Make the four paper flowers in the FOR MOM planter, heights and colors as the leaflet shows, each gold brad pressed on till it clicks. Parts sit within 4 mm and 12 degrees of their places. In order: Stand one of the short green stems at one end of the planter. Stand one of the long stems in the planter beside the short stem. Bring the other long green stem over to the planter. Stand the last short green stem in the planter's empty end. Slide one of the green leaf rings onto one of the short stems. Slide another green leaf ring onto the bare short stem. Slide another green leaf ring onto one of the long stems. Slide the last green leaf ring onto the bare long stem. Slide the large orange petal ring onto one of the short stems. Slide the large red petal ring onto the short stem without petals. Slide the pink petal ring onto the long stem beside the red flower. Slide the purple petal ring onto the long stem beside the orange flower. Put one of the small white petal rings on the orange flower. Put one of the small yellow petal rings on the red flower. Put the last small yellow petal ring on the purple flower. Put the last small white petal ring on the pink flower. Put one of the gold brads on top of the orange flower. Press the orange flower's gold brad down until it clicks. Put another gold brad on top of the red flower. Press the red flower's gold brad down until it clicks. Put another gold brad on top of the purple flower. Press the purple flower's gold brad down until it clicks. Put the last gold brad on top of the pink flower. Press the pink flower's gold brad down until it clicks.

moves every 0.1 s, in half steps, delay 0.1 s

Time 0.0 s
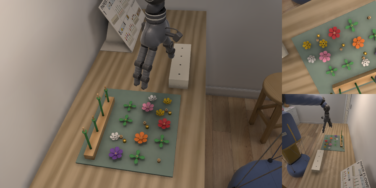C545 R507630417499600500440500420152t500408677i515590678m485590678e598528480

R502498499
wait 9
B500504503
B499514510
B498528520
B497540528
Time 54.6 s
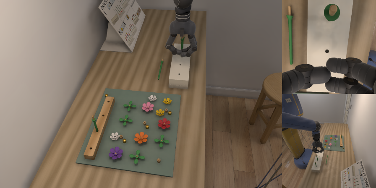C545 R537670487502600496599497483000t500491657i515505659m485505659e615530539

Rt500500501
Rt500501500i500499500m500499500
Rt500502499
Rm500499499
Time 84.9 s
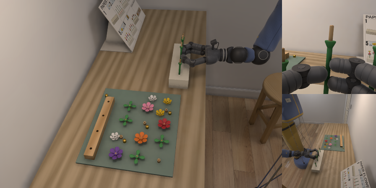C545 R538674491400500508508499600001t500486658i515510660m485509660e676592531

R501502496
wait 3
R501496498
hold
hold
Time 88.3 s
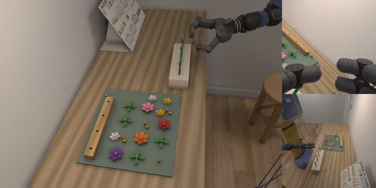C545 R546645480403513479476450583020t500478659i515520660m485520660e694557540

R449492476532476499500
R445492475531476501500
R442492476531476501500
R440492478531476501500
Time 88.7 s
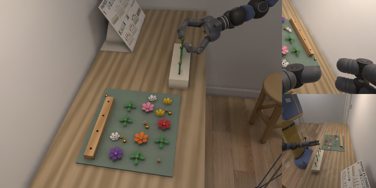C545 R533644474409520465462430560020t500478659i515520660m485520660e688557541

R439492475531476501500
R442494476530478503500e448500507
R442494476530478505500
R445494475530476503500
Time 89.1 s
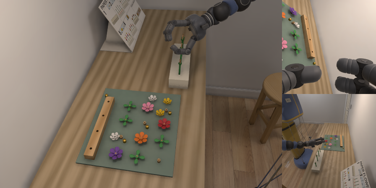C545 R521643470414526456455419538020t500478659i515520660m485520660e677558543

R449494474529476502500
R456494472528476504500
R458496473529476507500
R461496470529474507500
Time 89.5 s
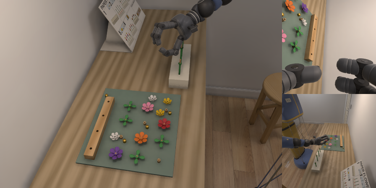C545 R508643464423535447454411507020t500478659i515520660m485520660e665559543

R463496470528474504500
R464496468527476506500
R463498464527474506500e430486498
R463500464527474506500
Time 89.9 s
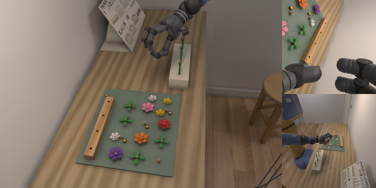C545 R500643457432543441461410480020t500478659i515520660m485520660e652559543

R460498465527474508500
R463500464527474508500
R463500464527474508500
R465502464527474506500
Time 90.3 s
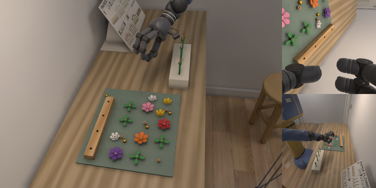C545 R491644450441551438473415455020t500478659i515520660m485520660e636556542

R465502464527474506500
R467502465525472507500e422478481
R468504467525472507500e425474479
R472504469525472507500e425476478
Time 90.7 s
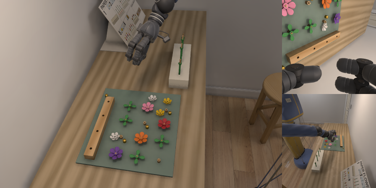C545 R483646443451560437490424435020t500478659i515520660m485520660e619552538

R473504471525472507500e428474476
R476504474525472507500e430470475
R480504477525472507500
R483504480525472507500
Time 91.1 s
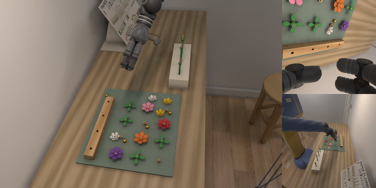C545 R478647437459568439508436424020t500478659i515520660m485520660e603546533

R486504483525472506500
R491504487524472505500
R495506490524470505500
R498506493524470505500
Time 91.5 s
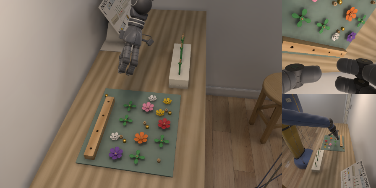C545 R474650434469577445531454417020t500478659i515520660m485520660e591539527

R499508496524470505500
R499508496524470505500e449462468
R501510496524470505500
R501510496524470503500
